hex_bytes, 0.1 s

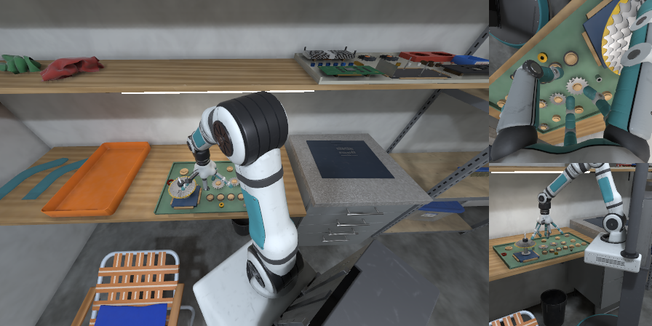R -177 642 499, 0 100 0, -6 0 100, 48, tips 0 -31 145, 112 -37 130, 19 26 146, -19 26 146, -111 -36 130. Base. Camera 781, 0 71 71, 100 0 0

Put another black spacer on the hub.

6DB7EB863802803828BEE80074184F8477E77C986088884A79288984A7D07F37E3800800800
